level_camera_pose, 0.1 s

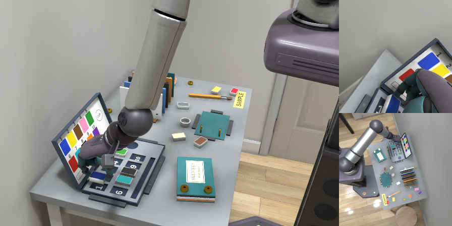R -160 656 704, 4 99 12, -96 1 27, 24, tips 15 19 124, 15 73 125, 7 44 68, -10 41 61, -22 40 55. Base. Camera 705, 2 54 84, 100 -4 0
R460664426504599512404501527024t500500500i500500500m500500500r500500500l500500500 B500500500

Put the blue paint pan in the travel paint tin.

R460667426504599512404500527009t501504500i500496500m500500501r500500501
